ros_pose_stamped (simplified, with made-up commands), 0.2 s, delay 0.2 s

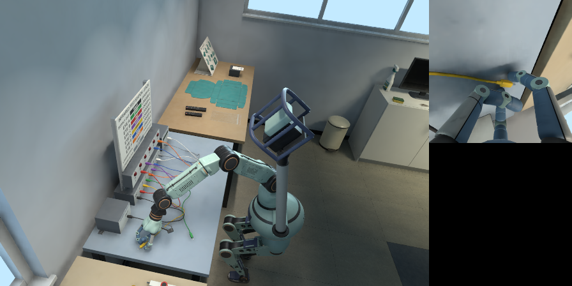R 540 448 10, 23 37 -90, 47 77 44, 32, tips 0 27 107, 20 12 147, -19 12 147. Base. Camera 212 1174 1236, 6 -79 -61, -98 -16 10
pose: {position: {x: 0.5399, y: 0.4481, z: 0.0101}, orientation: {x: 0.263, y: 0.938, z: 0.217, w: 0.063}}
gripper: {position: 0.0324}
thumb: {thumb_x: 0.0000, thumb_y: 0.0270, thumb_z: 0.1075}
index: {index_x: 0.0198, index_y: 0.0119, index_z: 0.1466}
middle: {middle_x: -0.0192, middle_y: 0.0116, middle_z: 0.1465}
base: {forward: 0.0000, left: 0.0000, turn_left: 0.000}

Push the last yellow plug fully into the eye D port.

pose: {position: {x: 0.5422, y: 0.4487, z: 0.0119}, orientation: {x: 0.251, y: 0.942, z: 0.216, w: 0.058}}
gripper: {position: 0.0326}
thumb: {thumb_x: 0.0000, thumb_y: 0.0269, thumb_z: 0.1076}
index: {index_x: 0.0199, index_y: 0.0101, index_z: 0.1469}
middle: {middle_x: -0.0209, middle_y: 0.0112, middle_z: 0.1470}
